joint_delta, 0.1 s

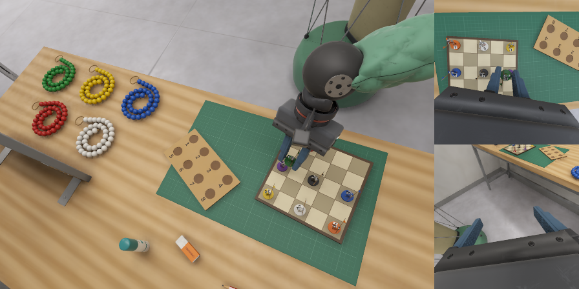R joints 42 27 -24 118 -83 89 -37, 654 -40 143, -12 85 -52, 98 19 9, 110. L joints -25 104 17 104 -100 63 54, 727 694 83, 38 21 -90, 48 -88 0, 24. Torso joints 520. Camera 848 858 607, 2 -45 -89, -92 34 -19

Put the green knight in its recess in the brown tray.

R501500500500500500500500 L413581535448552437508498
